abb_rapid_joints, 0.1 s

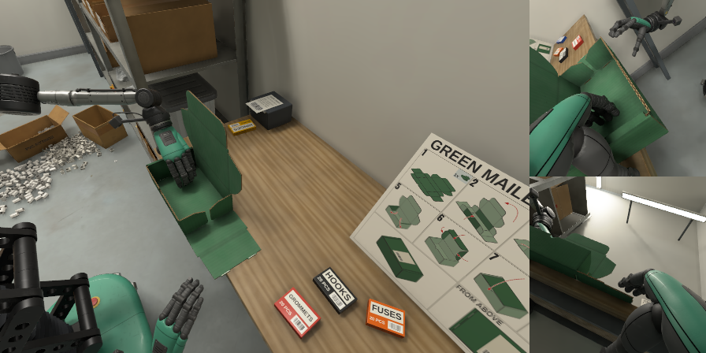R joints 7 7 25 36 140 -93 -146, 419 -274 737, 89 43 -13, 11 7 99, 96, tips 15 -12 123, 21 106 124, 4 106 126, -12 107 121, -28 104 102. L joints 52 24 -53 70 80 -70 -62, 521 53 818, 1 1 -100, -1 100 1, 80, tips 15 1 124, 21 -94 125, 4 -94 125, -13 -94 122, -27 -95 107. Torso joints 287. Base. Camera 419 -568 1394, 40 58 -72, 83 -56 1
T_ROB_R: MoveAbsJ [7.4,7.3,25.5,36.3,140.3,-92.9,-146.0], vmax, fine, tool0;
T_ROB_R: g_MoveTo 96.0;
T_ROB_R: Set_thumb [14.9,-12.5,122.8];
T_ROB_R: Set_index [20.9,105.9,124.1];
T_ROB_R: Set_middle [3.7,106.5,125.5];
T_ROB_R: Set_ring [-12.4,106.9,121.3];
T_ROB_R: Set_little [-28.1,104.1,102.4];
T_ROB_L: MoveAbsJ [51.9,23.7,-52.9,70.0,79.9,-70.3,-61.9], vmax, fine, tool0;
T_ROB_L: g_MoveTo 80.4;
T_ROB_L: Set_thumb [15.2,1.1,123.8];
T_ROB_L: Set_index [21.3,-94.4,124.8];
T_ROB_L: Set_middle [4.1,-94.3,125.2];
T_ROB_L: Set_ring [-12.8,-94.5,121.8];
T_ROB_L: Set_little [-27.3,-95.3,106.9];
Set_torso [287.4];
Set_base [0.0,0.0,0.0];

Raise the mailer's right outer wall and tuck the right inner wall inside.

T_ROB_R: MoveAbsJ [12.7,7.1,25.8,28.6,139.6,-91.2,-149.8], vmax, fine, tool0;
T_ROB_R: Set_thumb [15.0,-12.6,122.7];
T_ROB_R: Set_index [21.5,105.5,124.3];
T_ROB_R: Set_middle [3.7,106.6,125.5];
T_ROB_R: Set_ring [-12.9,106.2,121.7];
T_ROB_R: Set_little [-28.3,104.1,102.8];
T_ROB_L: MoveAbsJ [52.3,22.6,-54.2,68.0,78.5,-70.4,-61.5], vmax, fine, tool0;
T_ROB_L: g_MoveTo 85.8;
T_ROB_L: Set_thumb [15.3,1.1,123.8];
T_ROB_L: Set_index [21.3,-94.4,124.9];
T_ROB_L: Set_middle [2.1,-105.4,126.4];
T_ROB_L: Set_ring [-12.7,-94.1,121.7];
T_ROB_L: Set_little [-27.2,-94.9,106.9];
